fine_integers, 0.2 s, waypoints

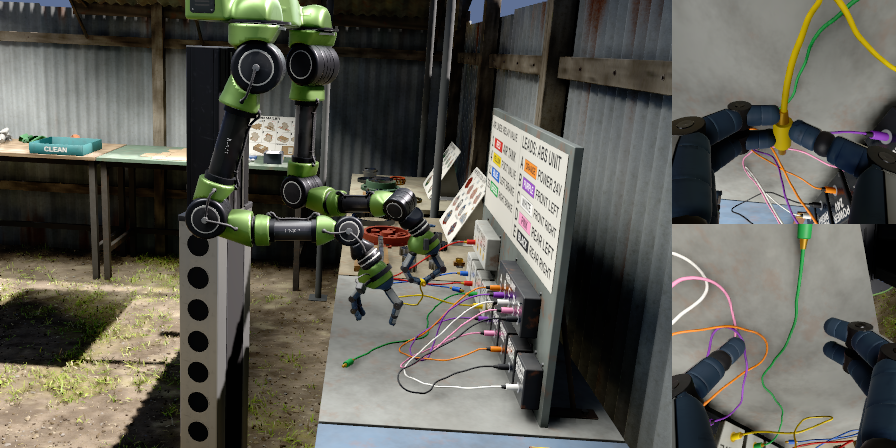R 379 -145 110, 4 16 -99, -98 21 0, 70, tips 0 -44 144, 12 43 145, -12 43 145. L 460 97 130, 5 -16 -99, 95 30 0, 7, tips 0 12 127, 12 -11 130, -12 -13 130. Base. Camera 680 -1820 766, -23 94 -24, 97 25 5
37886,-14486,11012,-18903,23434,1485,7017,0,-4430,14406,1152,4287,14520,-1151,4308,14492,46037,9692,12969,17708,24247,-1466,685,0,1201,12702,1152,-1106,12968,-1152,-1282,12996,0,0,0

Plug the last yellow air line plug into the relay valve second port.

37914,-14496,11002,-18904,23436,1476,7003,0,-4370,14392,1151,4275,14527,-1152,4320,14497,46054,13530,20113,13327,26866,-1087,0,0,-408,11577,1151,194,12203,-1152,190,12225,-14,-6,0
